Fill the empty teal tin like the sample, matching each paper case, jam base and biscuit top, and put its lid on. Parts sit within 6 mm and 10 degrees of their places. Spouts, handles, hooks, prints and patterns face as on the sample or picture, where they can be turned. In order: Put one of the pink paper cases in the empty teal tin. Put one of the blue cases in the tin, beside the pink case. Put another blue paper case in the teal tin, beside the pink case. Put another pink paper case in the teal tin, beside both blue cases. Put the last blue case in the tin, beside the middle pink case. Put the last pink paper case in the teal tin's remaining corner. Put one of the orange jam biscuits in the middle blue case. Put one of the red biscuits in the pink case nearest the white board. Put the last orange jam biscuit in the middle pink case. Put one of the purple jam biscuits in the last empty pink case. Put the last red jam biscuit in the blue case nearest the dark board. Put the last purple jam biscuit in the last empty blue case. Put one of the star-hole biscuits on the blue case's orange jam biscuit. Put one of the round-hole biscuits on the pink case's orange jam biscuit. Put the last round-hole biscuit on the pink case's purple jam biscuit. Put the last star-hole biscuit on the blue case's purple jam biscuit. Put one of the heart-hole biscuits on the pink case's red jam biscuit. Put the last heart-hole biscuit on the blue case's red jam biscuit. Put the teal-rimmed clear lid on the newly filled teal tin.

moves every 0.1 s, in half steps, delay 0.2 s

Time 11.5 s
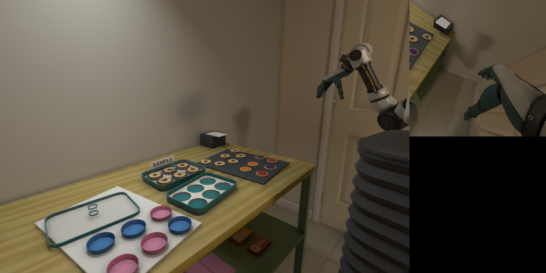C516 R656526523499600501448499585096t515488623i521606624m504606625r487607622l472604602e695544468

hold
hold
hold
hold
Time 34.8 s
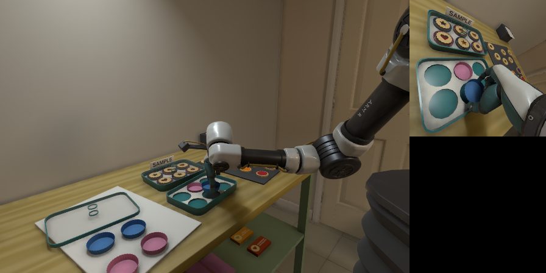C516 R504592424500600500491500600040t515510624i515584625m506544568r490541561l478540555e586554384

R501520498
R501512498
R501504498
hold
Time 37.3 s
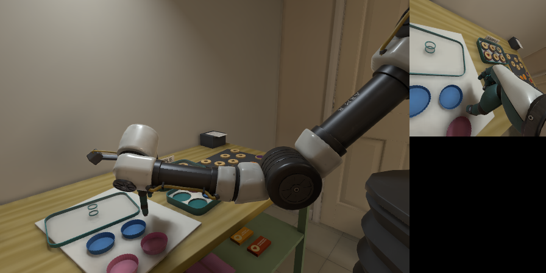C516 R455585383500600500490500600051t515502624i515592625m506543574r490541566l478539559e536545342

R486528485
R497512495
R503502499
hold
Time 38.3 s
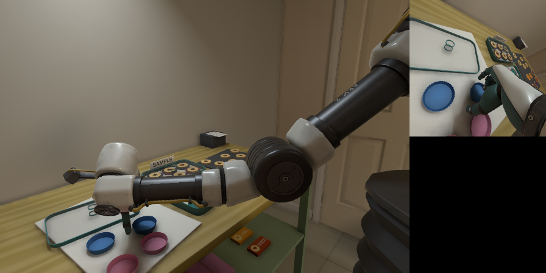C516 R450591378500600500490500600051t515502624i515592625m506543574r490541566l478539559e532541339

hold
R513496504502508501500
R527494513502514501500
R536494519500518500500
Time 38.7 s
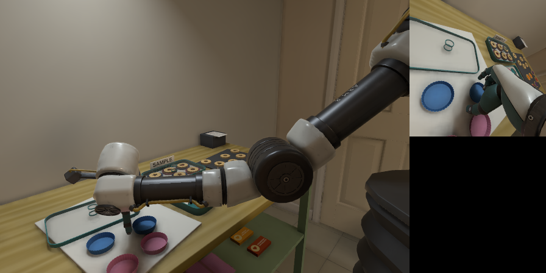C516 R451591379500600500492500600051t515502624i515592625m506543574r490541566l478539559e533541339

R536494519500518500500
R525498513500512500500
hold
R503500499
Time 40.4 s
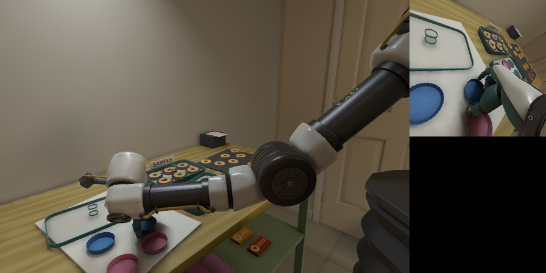C516 R456597382500600500504500600051t515502624i515592625m506543574r490541566l478539559e535544341

Rt500506500i500494500
hold
Ri500494500
Rt500505500i500495500
Ri500496500l501500500
Rt500505500i500495500m500500498r500500498l501500498
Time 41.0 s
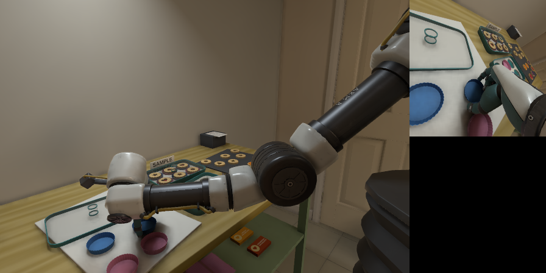C516 R456597382500600500504500600042t515507624i515586625m506543574r490541566l478539559e535544341

Ri500495500m500500497r500500497
Rm500500497l501500497
Rt500505500m500500497r500500497l500501498
Rm500500497r500501498
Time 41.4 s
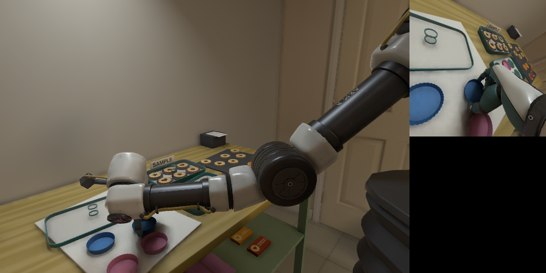C516 R456597382500600500504500600040t515509624i515584625m506544571r490540563l479539557e535544341

Rl500501499
R503492499
R503476499
R504458501
R514440515500498500500
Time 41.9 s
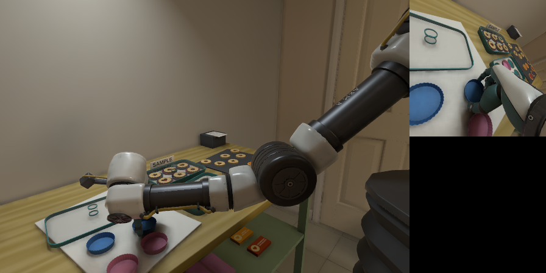C516 R456596382500600500504500600040t515509624i515584625m506544568r490541561l479540555e535544341

R528434535
R546446562500496500500
R559464581501496498500
R566482592501494498500
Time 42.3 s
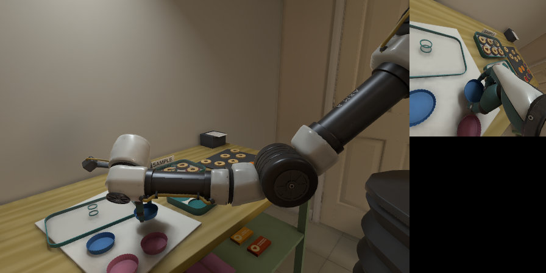C516 R460585387499600500502500600040t515509624i515584625m506544568r490541561l479540555e539547346

R567492595500494500500
R567496595500494500500
R567496595500496500500
R566494592500496500500
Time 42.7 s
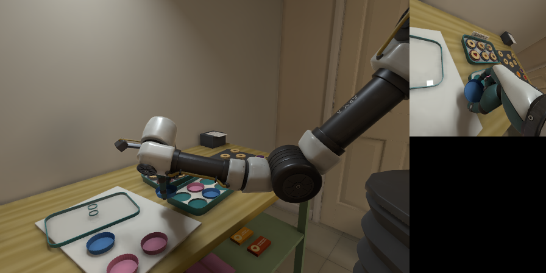C516 R473582407500600500498500600040t515509624i515584625m506544568r490541561l479540555e551553362

R568496593500494500500
R567496595500494500500
R567498595500494500500
R565504594
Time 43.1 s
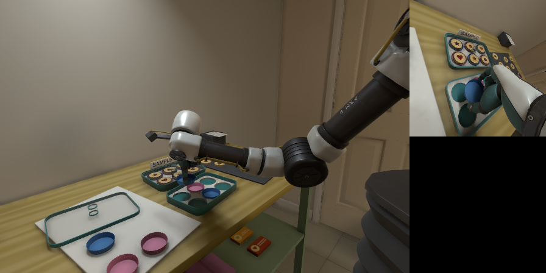C516 R487582427500600500494500600040t515509624i515584625m506544568r490541561l479540555e566551381

R562512586502496501500
R546524564502496501500
R531532540
R515526518
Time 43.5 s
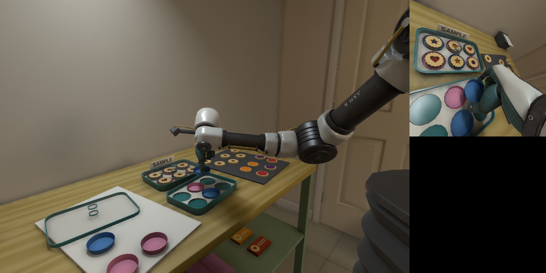C516 R500585446500600500491500600040t515509624i515584625m506544568r490541561l479540555e580544396

R503512503
R499502497
hold
hold
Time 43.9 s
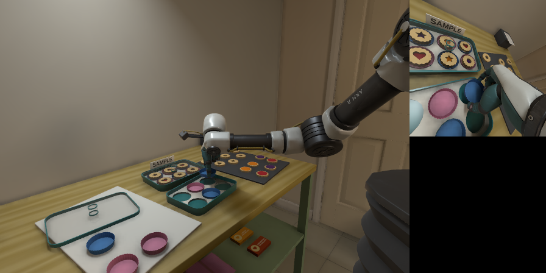C516 R502590449500600500490500600040t515509624i515584625m506544568r490541561l479540555e582544397

R501508498
R499520497
R499528497
R499526497
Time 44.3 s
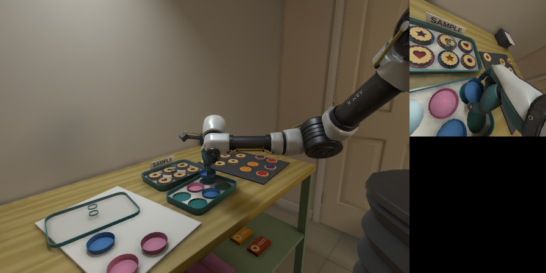C516 R502592449500600500490500600040t515509624i515584625m506544568r490541561l479540555e581545396

R501520498
R501512498
R501506498
R501500498
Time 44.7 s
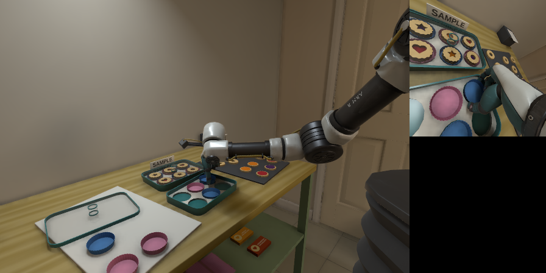C516 R502597449500600500490500600040t515509624i515584625m506544568r490541561l479540555e580547393

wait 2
Rt500502500i500498500
R501496498t500501500i500500501
Rt500498500i500502500
Rt500495500i500504500
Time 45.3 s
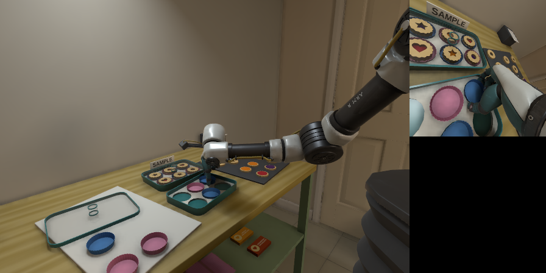C516 R502597449500600500490500600040t515509624i515585625m506544568r490541561l479540555e580547393

R501496498
Rt500498500i500503500m500500501r500500501l500500501
Rm500500503r500500502l500500502
Rm500500504l500499503
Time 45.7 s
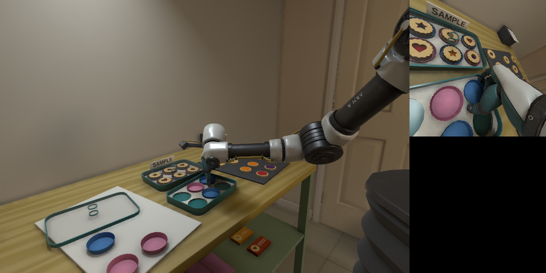C516 R502597449500600500490500600047t515505624i515589625m506544569r490541562l478540556e580547393

R501486498m500500504r500500502
R501468498m500500503r500500502l501499502
R498450489
R489436469500502500500r500500502
R478440442500504500500r500499501
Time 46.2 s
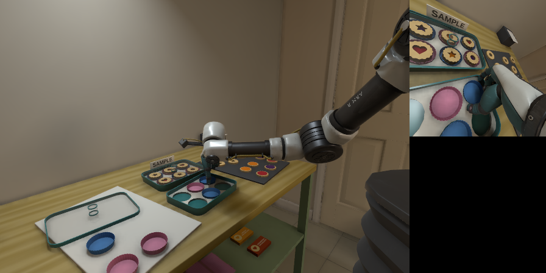C516 R502594449500600500490500600046t515505624i515589625m506543574r490541564l479539559e581545395

R466456414500508500500r500499501
R459476397499510497500
R455488390499510497500
R455496390500508500500
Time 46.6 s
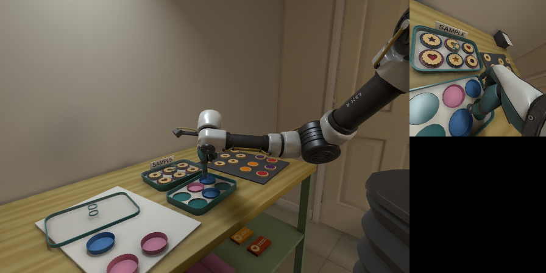C516 R497584436500600500494500600046t515505624i515589625m506543574r490540566l479539559e574550387

R459498391500508500500
R459498391500510500500
R457498390500510500500
R458498393500510500500
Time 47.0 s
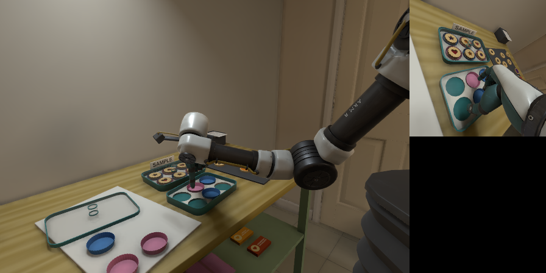C516 R487583414500600500501500600046t515505624i515589625m506543574r490540566l479539559e561556367

R458496393500508500500
R459498391500508500500
R458498388500510500500
R459502391500510500500
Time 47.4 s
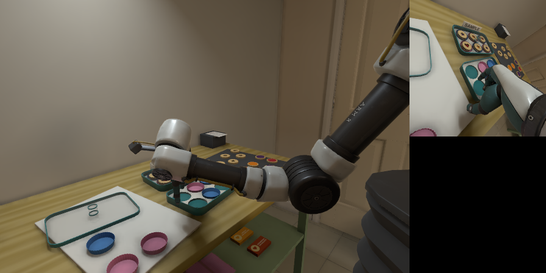C516 R478583392500600500508500600046t515505624i515589625m506543574r490540566l479539559e551556347

R461510396500508500500
R468522413500508500500
R478534440
R490534467
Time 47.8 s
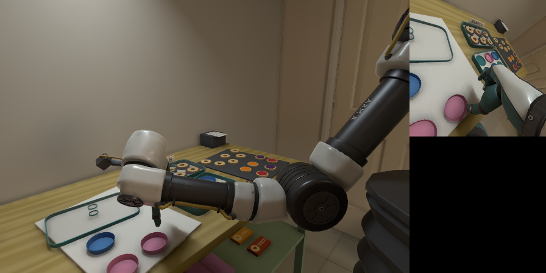C516 R470585370501600500514499599046t515505624i515589625m506543574r490540566l479539559e544551331

R498520489
R501506496
hold
hold
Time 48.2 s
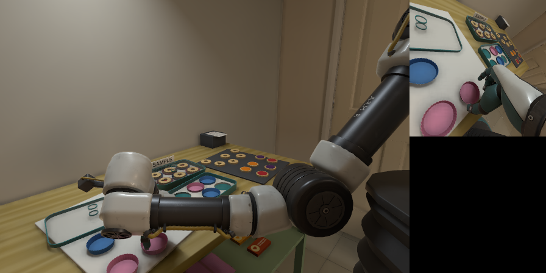C516 R467591364501600501516499599046t515505624i515589625m506543574r490540566l479539559e543550329

hold
R501506498499502502500t500496500i500503500
R501514498
R501520498
R501520498
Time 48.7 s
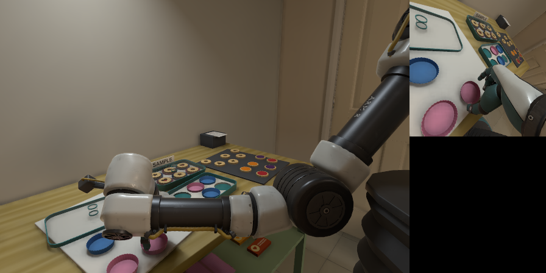C516 R467592364500600500517500599049t515503624i515591625m506543574r490540566l479539559e543550329

R501516498
R503508499
R503502499
hold
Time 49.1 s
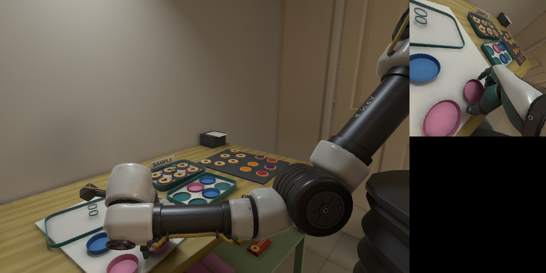C516 R467597364500600500517500599052t515501624i515592625m506543574r490540566l479539559e543550329

hold
hold
Rt500505500i500490500
hold
Rt500505500i500496500
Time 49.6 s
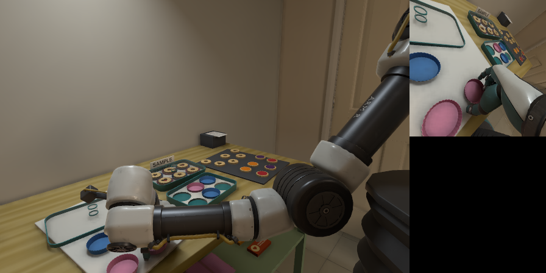C516 R467597364500600500517500599050t515502624i515590626m506543574r490540566l479539559e543550329

Rt500505500i500498500
Rt500505500
Rt500501500i501500500
Rt501503500i501496500m500500499r500500499l500500499
Rm500500497r500500497l500500498
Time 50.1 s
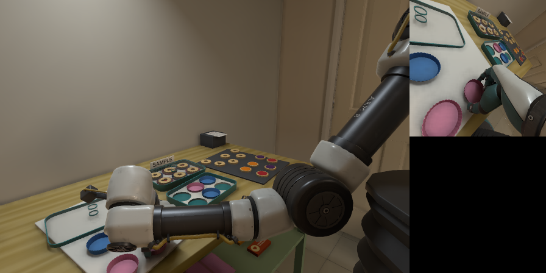C516 R467597364500600500517500599041t515508624i515584626m506543574r490540566l479539559e543550329

Rt500504500i500495500
Rt500505500m500500497r500500497l500500498
Rm500500497r500501498l500501498
Rr500501498
